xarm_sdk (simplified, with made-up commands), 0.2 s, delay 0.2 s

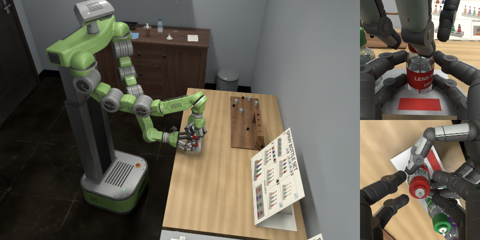R 665 -114 119, -2 1 -100, -96 28 2, 33, tips 19 -25 147, 18 24 146, -18 24 146, -18 -24 147. L 661 -115 69, 97 21 -8, 21 -98 0, 29, tips 19 23 146, 18 -23 146, -18 -23 146, -18 24 146. Base. Camera 950 -1288 1254, -23 73 -65, 95 32 2
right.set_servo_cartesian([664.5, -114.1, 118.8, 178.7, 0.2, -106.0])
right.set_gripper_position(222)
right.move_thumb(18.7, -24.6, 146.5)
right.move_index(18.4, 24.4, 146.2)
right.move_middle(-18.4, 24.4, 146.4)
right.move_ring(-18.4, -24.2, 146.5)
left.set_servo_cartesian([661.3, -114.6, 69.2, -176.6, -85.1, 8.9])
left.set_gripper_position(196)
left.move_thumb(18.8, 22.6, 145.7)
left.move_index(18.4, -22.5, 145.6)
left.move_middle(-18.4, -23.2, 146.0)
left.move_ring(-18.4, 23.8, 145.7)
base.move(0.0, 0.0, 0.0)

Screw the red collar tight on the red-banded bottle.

right.set_servo_cartesian([664.7, -114.4, 118.3, 179.3, 1.0, -52.0])
right.set_gripper_position(45)
right.move_thumb(18.7, -11.8, 145.6)
right.move_index(18.4, 11.7, 145.3)
right.move_middle(-18.4, 11.2, 145.5)
right.move_ring(-18.4, -10.7, 145.7)
left.set_servo_cartesian([661.1, -114.7, 68.5, -176.3, -85.1, 8.5])
left.set_gripper_position(97)
left.move_thumb(18.4, 6.4, 139.7)
left.move_index(19.4, 0.5, 136.6)
left.move_middle(-17.4, 1.9, 136.0)
left.move_ring(-17.4, -1.1, 135.8)
base.move(-0.1, 0.2, 0.0)
